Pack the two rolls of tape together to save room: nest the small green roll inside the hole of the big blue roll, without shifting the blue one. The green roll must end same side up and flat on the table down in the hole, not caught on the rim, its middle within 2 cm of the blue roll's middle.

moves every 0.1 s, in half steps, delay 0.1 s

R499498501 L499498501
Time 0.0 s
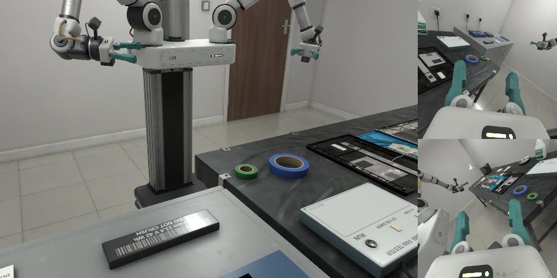C522 R449531487600507506503531405072e408464530 L588539556459507409409491540072e569468614

R499502501 L499502501
R500512503e500514500 L500512503e500514500
R500528503e501530501 L500528503e500530500
R500540503e500542500 L499542501e500542500
R499550501e497550497 L499550501e506550500
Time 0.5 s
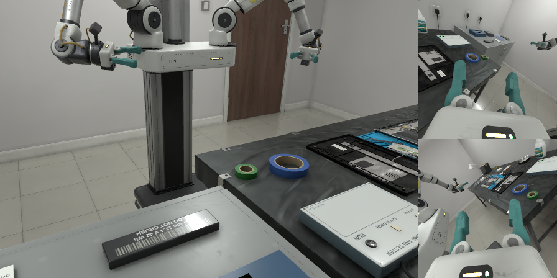C522 R449536487600507506503531405072e408467529 L588543556459507409409491540072e569471614

R499552501e496550496 L499550501e506550500
R499546501e499546499 L500544503e503544500
R497540503e500540500 L500540503e500542500
R498538504e501540501 L499540501e500540500
R500538503e501540501 L499538501e499540499
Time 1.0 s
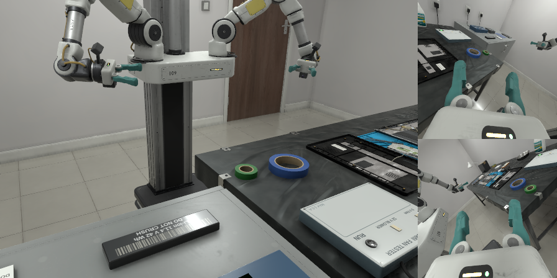C522 R448548487600507506503531405072e407480529 L588556556459507409409491540072e570484614

R500542500e501544499 L499540501e500542500
R499542501e501544499 L499542501e500544500
R499540501e500542500 L499542501e500544500
R500538503e500540503 L500538503e500540500
R500534503e500538503 L500534503e497536500
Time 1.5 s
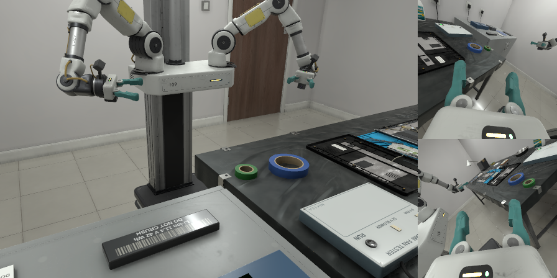C522 R449559487600507506503531405072e408491529 L588567556459507409409491540072e570495614

R499524501e504532507 L499524501e493530501
L499510501
R499502501
hold
hold
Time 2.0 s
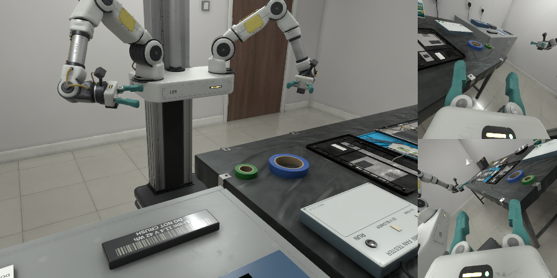C522 R449564487600507506503531405072e408497530 L588571556459507409409491540072e569500615

hold
hold
R512500495500502506460
R526504487498504513460
R547508474496508522460
R563512465494510529463
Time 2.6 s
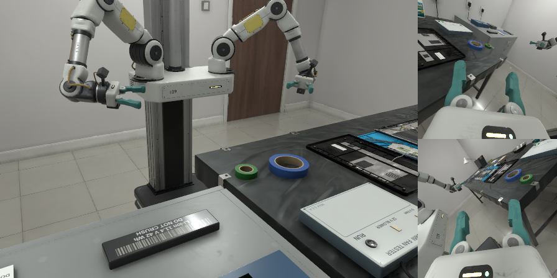C522 R451564485599512505501531405064e410496530 L588571556459507409409491540072e569501615

R574512457494512535500
R577514454494514535500
R576514456492514536500
R577514457494514538500
R576514456494514538500
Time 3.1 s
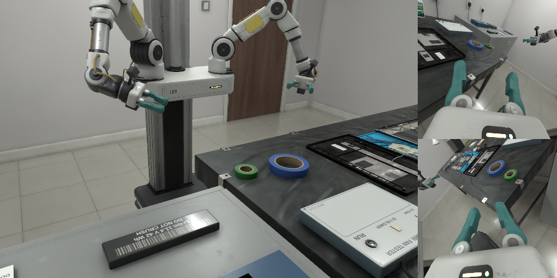C522 R470568474592539494484524404027e422490530 L588571556459507409409491540072e569501615

R576516456494514538500
R576520456492516536500
R576522456492516536500
R574526457494514538500
R572530457494514538500
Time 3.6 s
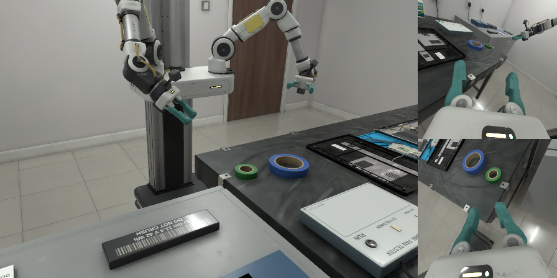C522 R490574462573566482467511406027e436488529 L588571556460507409409491540072e569501615

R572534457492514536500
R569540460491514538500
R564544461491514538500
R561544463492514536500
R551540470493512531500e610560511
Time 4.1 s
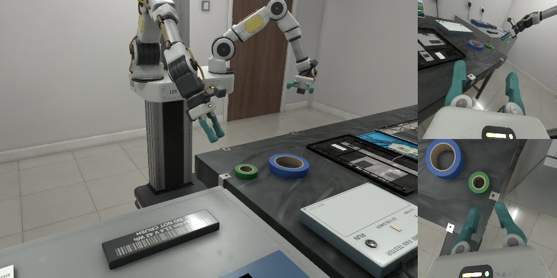C522 R508584450545585472455494411027e458496525 L588571556460507409409491540072e569500615

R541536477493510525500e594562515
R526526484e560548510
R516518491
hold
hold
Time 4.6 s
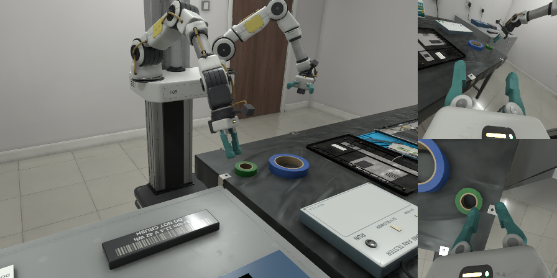C522 R518592445528590467452483414027e477509526 L589571556460507409409490540072e569500615

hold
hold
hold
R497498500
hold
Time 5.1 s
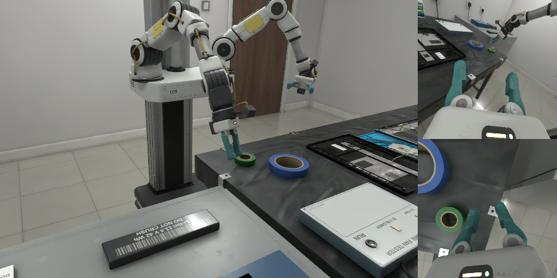C522 R518592445528590466452483414027e478509526 L589571556459507409409490540072e569501615

R496498501
R496498501
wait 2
R506502516500498500500
R515508535500494500500
R524512554500492500500
R528516561499492501500
